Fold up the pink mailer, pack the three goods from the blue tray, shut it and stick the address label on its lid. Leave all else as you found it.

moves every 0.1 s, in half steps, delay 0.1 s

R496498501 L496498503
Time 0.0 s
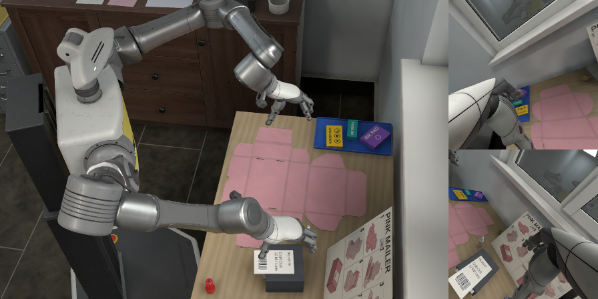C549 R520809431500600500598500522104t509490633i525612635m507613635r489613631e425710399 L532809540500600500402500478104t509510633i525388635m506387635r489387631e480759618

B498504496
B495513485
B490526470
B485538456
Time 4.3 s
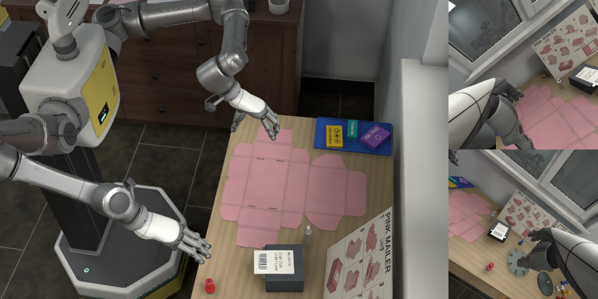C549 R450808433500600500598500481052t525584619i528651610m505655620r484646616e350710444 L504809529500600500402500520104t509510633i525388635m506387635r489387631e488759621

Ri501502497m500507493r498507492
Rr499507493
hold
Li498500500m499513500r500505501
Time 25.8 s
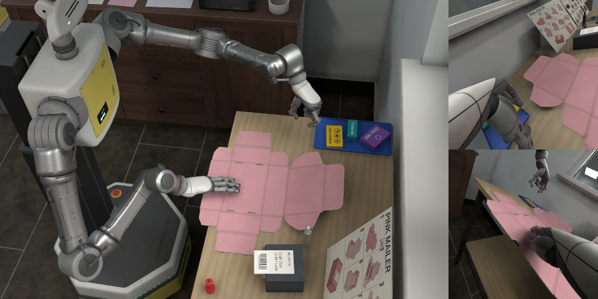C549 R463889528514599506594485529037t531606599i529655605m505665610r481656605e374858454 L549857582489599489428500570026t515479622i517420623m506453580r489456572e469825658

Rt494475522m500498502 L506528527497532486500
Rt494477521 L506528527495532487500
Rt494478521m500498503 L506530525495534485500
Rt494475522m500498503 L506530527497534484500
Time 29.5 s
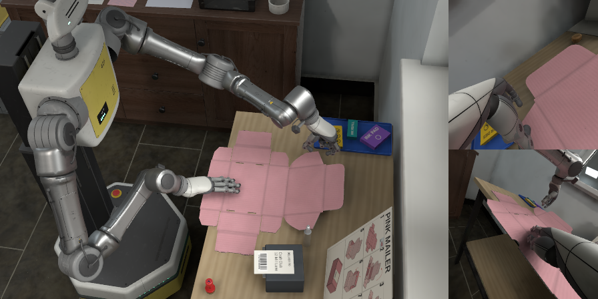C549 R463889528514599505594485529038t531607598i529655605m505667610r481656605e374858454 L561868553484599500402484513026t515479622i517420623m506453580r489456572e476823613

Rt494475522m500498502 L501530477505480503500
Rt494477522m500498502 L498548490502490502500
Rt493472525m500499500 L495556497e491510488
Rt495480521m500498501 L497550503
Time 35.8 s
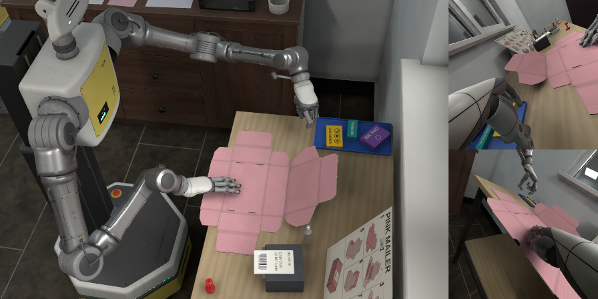C549 R464890528515599504594485529036t532609595i529655604m505666609r481656606e374858454 L552869593505599485469516594026t515479622i517420624m506453581r489456572e464831658

Rr501500501 Lt500497501i500496501m500500501
Ri500500499m500481517 Lt503478505i500481504m500501516r500501507
Ri500501498m500481518 Lt508449501i502454500m498469549r499493534
Rt499498503i500501499r500501499 Lt513429484i506438486m497412547r495450557
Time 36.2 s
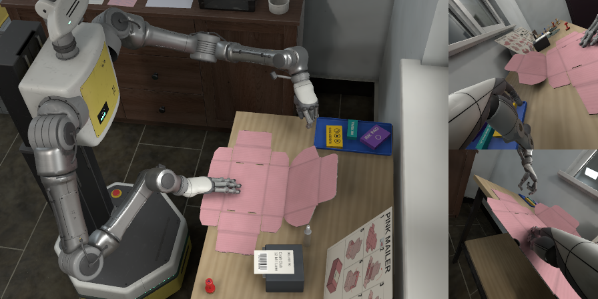C549 R464890528515599504594485529036t532609595i529655605m505666609r481656606e374858454 L552869593505599485469516594020t516467626i517408627m507455591r489458576e464831658

Ri500501499r500501499 Lt512441477i509449478m499390514r493394530
Lt507466480i509477486m501418484r493402503
Ri500502497m500480518r500501498 Lt503486488i507490491r496443481
Lt502492491i504495495m500489490
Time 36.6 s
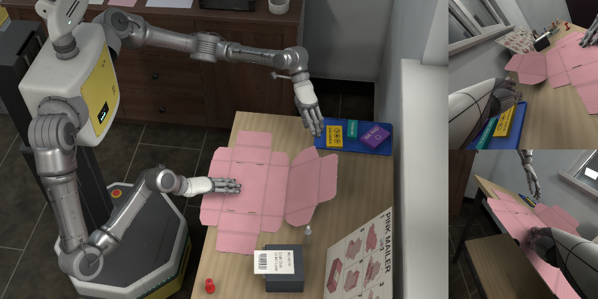C549 R464890528515599504594485529036t532609595i529656604m505667609r481657605e374858454 L552869593505599485469516594038t529401607i526350609m505344619r482356617e464831658

Lt501496495m500494495r500491491
Rr499500500 L500514498m500496496r499493493
Ri500502497m500479518r499501499 L499542496m500497497
Rr499501498 L497564495
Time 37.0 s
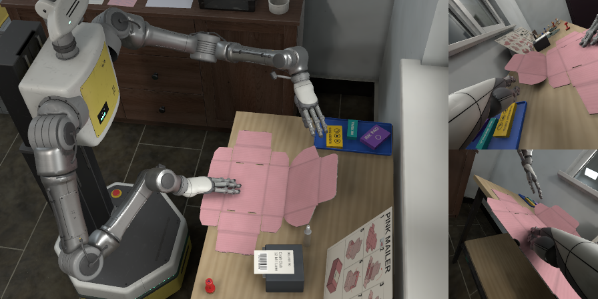C549 R464890528515599504594485529036t532609595i529655605m505666609r481656606e374858454 L552871593505599485469516594039t530396601i529345604m505336612r481344606e464832657

Rt499498503i500502498 L497570495502500500500
Ri500500499r500501498 L497562486
Ri501502497 L495548468
Ri500499500m500480518 L492532453
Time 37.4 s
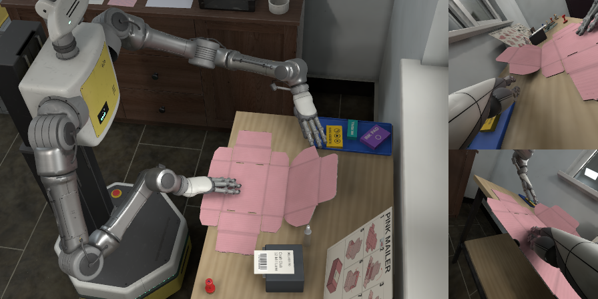C549 R464890528515599504594485529036t532608596i529655604m505666610r481656607e374858454 L551885591504599485469515594039t530396601i529345604m505335610r481344606e463836652

Rt499497504 L489514439
L485502432
Rr500502496 L483498430498502500500
Rr500502496 L474498436496512499500
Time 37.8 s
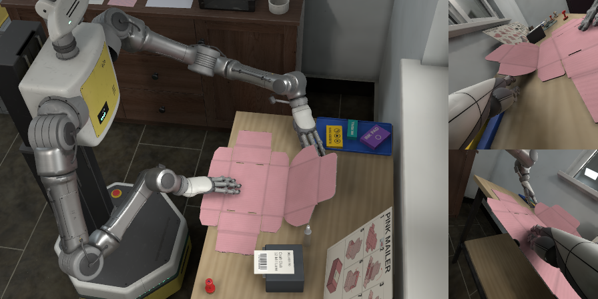C549 R464890528515599504594485529036t532608596i529655604m504666610r481656607e374858454 L549888580504599485469515594039t530396601i529345605m505335610r481344606e463838647

Rr500503494 L461498445491524498500
Rt499496505m500479519r500504493 L453494455489532496500
Rr500504492 L455488463489536498500
Rr500504494 L463476469494538499500
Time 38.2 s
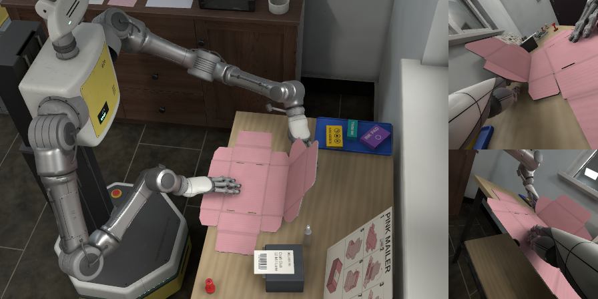C549 R464890528515599504594485529036t532608596i529655604m504666610r481657605e374858454 L541887567503598478486522597039t530396601i528345604m505335610r481344606e463840643

Rr500501499 L474458477500540500500
Rt499497504r500497504 L472448484508536498500t500501501
L454442486518530498500t500498498
R497512497493500524500m501481516 L433454484526520496500i501500500
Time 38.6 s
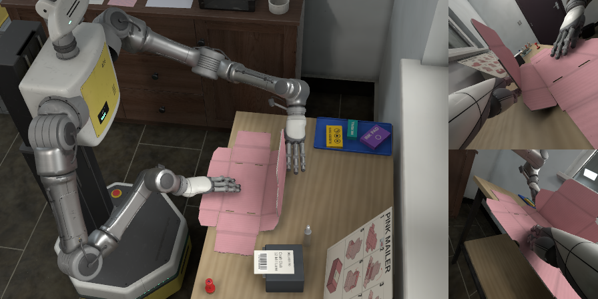C549 R463889528516599504594484529036t531607597i529655604m504664612r481659602e373858454 L537880564498597478508523597044t529400606i529345605m505335610r481344606e467835641

R499498494491496541500t500499502 L418476479528512496500t501496496
R501484496487496552500t499498503m502483514 L414506482525512494500t501497497
R503480497484496557500m504485513 L416534482523516491500t501497497
R507478503482496559500m505486512 L431550486517514482500i499500500
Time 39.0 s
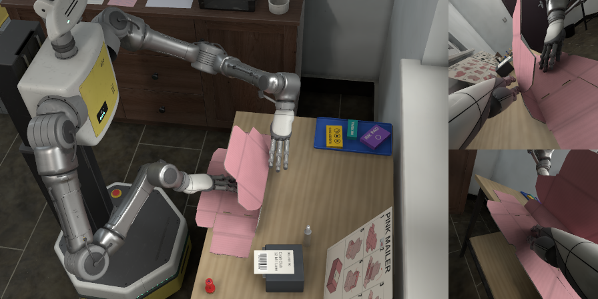C549 R462884527501600499596499529036t531605601i529655604m497660615r481656605e387854453 L521871563499600492519508598035t531392596i529345604m505335610r481344606e465835647

R505474505483496561500m509488511 L447552493508506472500t500501502
R510472510483494563500m508489510 L456558493505502466500t499504505
R519470512478494566500m508494505e658440531 L470562494502500465500
R526472515474494569500m507499501e672416526 L478564493504502472500t501497497
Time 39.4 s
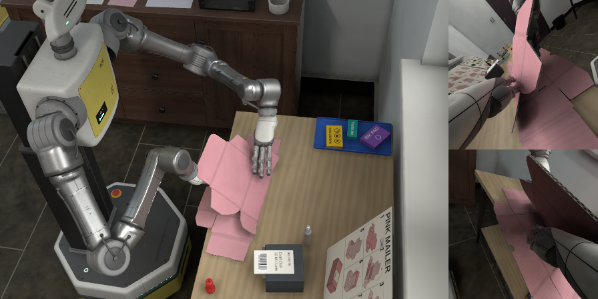C549 R461875527479598496593522529033t530604601i529655604m504652623r481656605e403848453 L514876562518598491523505597039t531395600i529345604m505335610r481344606e456843654

R532476514471494572500m505504497e676400529 Lt500499499
R531480512473494563500m498511490e649408533
R499502496500500502500m495512489 L507498505500498500500
Rm496510490 Lt498508511i504502503
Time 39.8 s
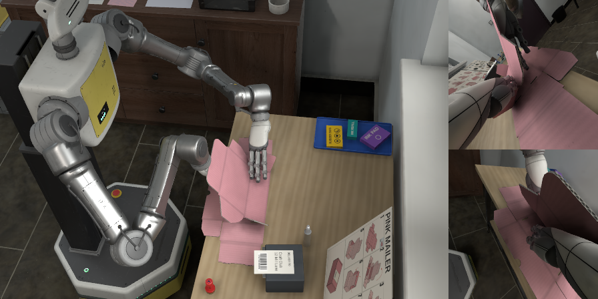C549 R464872528464593491589538527036t530604601i529655604m509659618r481656605e413843453 L512882561523596487524508597032t533387590i526343602m505335610r481344606e452846656

Rm497504495 Lt498508511i504502503
R500498502m499501498 Lt498508510
Lt498508510
Lt498509510
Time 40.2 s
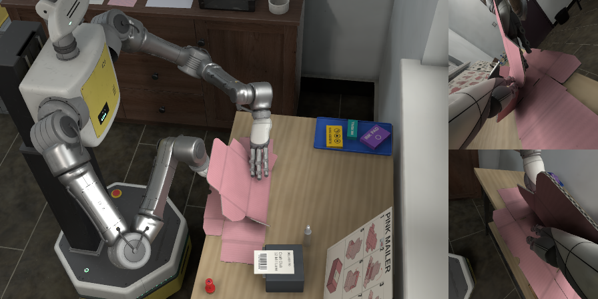C549 R464872528466594493590535527040t530604601i529655604m505665610r481656605e413843453 L513880562521597485523510597034t532390594i528345604m505335610r481344606e452846656

Lt497510512
R498500498 Lt497512513i503501501
R497514488504496489500 Lt497511514
R498530474507492474500 Lt497512514
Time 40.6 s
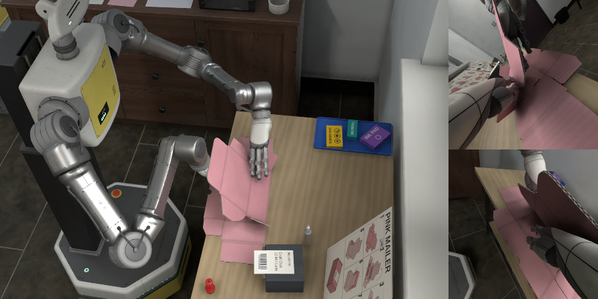C549 R464872527466594492590535528040t530604601i529655604m505666610r481656605e411843452 L513880562522596485522510597035t532392595i528345605m505335610r481344606e452845656

R496540464507492466500 Li504500499
R496542464507492466500 Lt497512514
R496542474509494474500 Lt497512514
R499538486508498480500 Lt496513515
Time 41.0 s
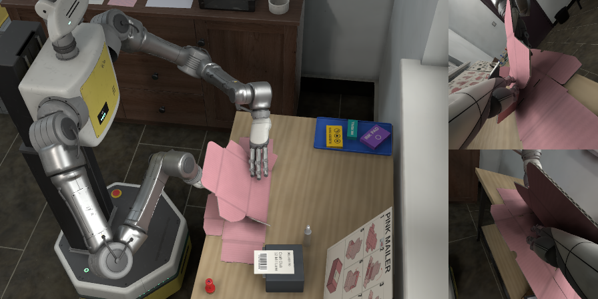C549 R464880521489599496593512534040t530604601i529655604m505666610r481656605e393846444 L513879562522596485522510597036t531392596i529346605m505335610r481344606e452845656

R500536492507500484500 Li503501500
R501536494507500486500 Lt496514516i503501501
R501536494505500487500 L506514499512500497500i503501502
R501538494505500487500m499498503 L512518491522498497500t496515516i503501501
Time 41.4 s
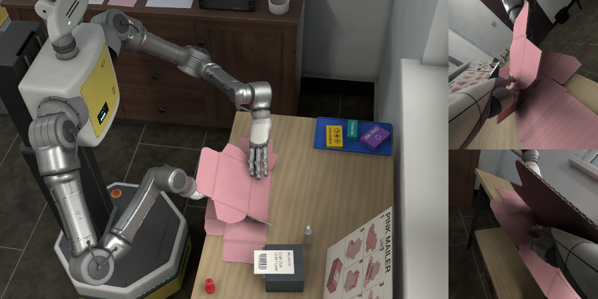C549 R465886519500600500594500535041t530604601i529655604m506667608r481656605e384848444 L513879561522596485523510597037t531393597i529346605m505335610r481344606e452845656

R501532496503500493500 L513528487521496493500t496515516i503500501
Ri500499502m499496505r500499501 L510540488516496488500t496515516i502500500
Rt499495506i500499502m499495506 L505542493512496489500t496516517
Rt498494507i501499502r501499502 Lt496516517
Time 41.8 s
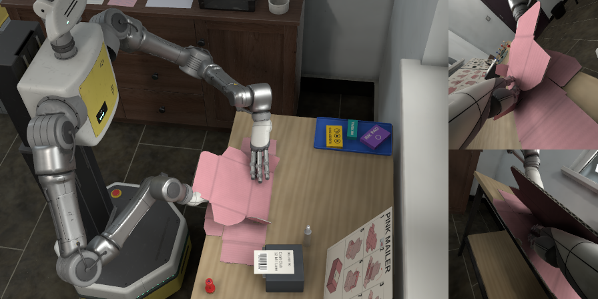C549 R465889519510599503593490535037t532609595i528656604m504669606r480657604e377850445 L514880560526596490523503597038t531393597i530344603m505335610r481344606e455845653

Rt498494508m500494507r501498503 L514518487516494509500t496514516i502502502
Rt498495507m500493508r501498502 L524492480520494524500i501502503
Rt498494508i501499501m501492509r502498502 L552480486519492531500t497510513i501502502
Rt498492510i501499501m503492510 L576474510512486528500
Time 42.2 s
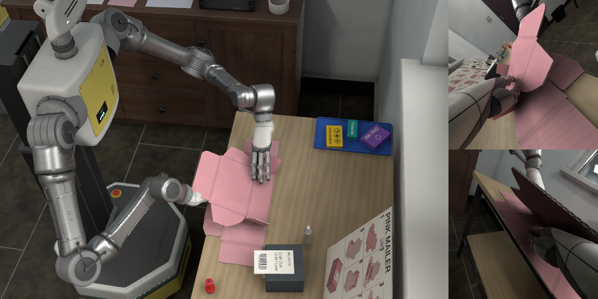C549 R466889519510599504593489534037t532609595i528656604m502669606r479657604e376851445 L516878557515599494523503597040t530397601i531345605m505335610r481344606e462839647

Ri501499501m503491510r503498503 L578484548505484521500t498507508i499500500
Rt497490511i501498502m503490511 L564494576499486515500t499505505i498499499
Rt497490512m504490511 L544500597497488507500t499503502
Rt497488513m504489511 L528506607498490502500t500501500
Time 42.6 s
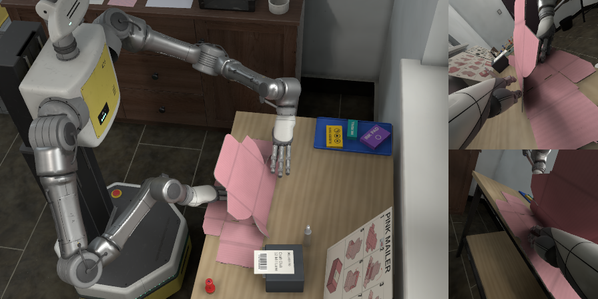C549 R466889519511599504593489534037t531608596i529655604m502668607r481657605e376851445 L530876568501600496514504599047t528404610i529346605m505335610r481344606e467833648

R492520502t497491511m505489512 L516508609500492500500t501495495
R492528502t497490512m505489512 L511506606498492498500
R489528515i500499501m505489512 L481506590498494498500t501495496
R486526532496498511500t497489513m505488513 L444506570500494500500t501495494
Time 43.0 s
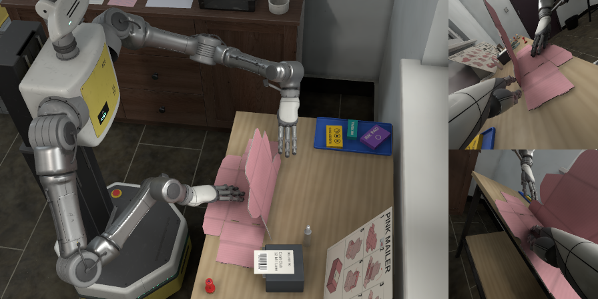C549 R466889519512599504593487534037t532608596i530655604m503668607r481657605e375851446 L533877590501600494508506599044t529400606i529345605m505335610r481344606e461833662

R483526543t496486515m505487513 L415506550500494500500t501496495
R481524545t496485516m506487513 L403504536500494502500
R486518530t496485517i499499501m506486514e534506513 L431502519
R492514508t495482519r501498502 L468500505
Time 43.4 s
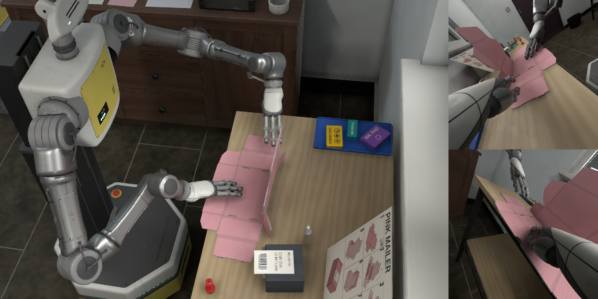C549 R464890526513599505593486533037t531607596i529654605m503667608r481656606e375855451 L516878600502600494504506600039t530396601i529345605m505335610r481344606e447837676

R497514495m507487513 L496500499
Rt496485515i500501499r499500500
Rr499502498
R493520497t496482516m507489511
